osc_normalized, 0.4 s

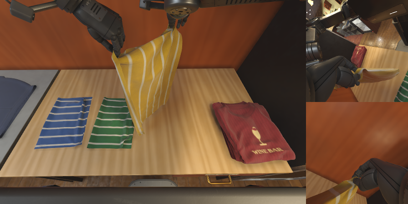R 589 -62 1276, 35 0 -94, 92 -20 34, 0, tips 12 40 101, 18 46 105, 8 48 106, -10 41 102, -23 43 92. L 431 104 1281, 29 0 -96, 31 95 9, 0, tips 14 -45 100, 18 -48 106, 4 -33 102, -11 -38 102, -23 -39 91. Base. Head 0 54. Camera 127 1 1479, 58 0 -81, 0 -100 0

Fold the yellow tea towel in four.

[0.000, 0.000, 0.000, 0.000, 0.000, 0.000, 1.00, 0.000, 0.000, 0.000, 0.000, 0.000, 0.000, 0.000, 0.000, 0.000, 0.000, 0.000, 0.000, 0.000, 0.000, 0.000, 0.000, 0.000, 0.000, 0.000, 0.000, 0.000, 1.00, 0.000, 0.000, 0.000, 0.000, 0.000, 0.000, 0.000, 0.000, 0.000, 0.000, 0.000, 0.000, 0.000, 0.000, 0.000, 0.000, 0.000, 0.000, 0.000, 0.000]
